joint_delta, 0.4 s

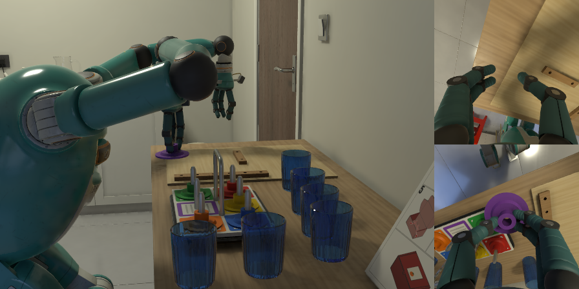R joints 130 61 -65 131 115 -93 29, 341 -80 135, -1 1 -100, 30 95 1, 20, tips 0 -20 145, 12 18 147, -12 16 146. L joints 122 92 -80 85 -77 96 -47, 547 422 122, 1 0 -100, 36 -93 1, 37, tips 0 28 146, 12 -27 147, -12 -27 147. Torso joints 317. Base. Camera 289 -1390 436, 12 97 -22, 99 -13 -1

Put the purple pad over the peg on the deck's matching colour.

R420705573538529453244485t500512496i500489496m500493498 L500500500500500500500501t500500500i500500500m500499500 B500500500
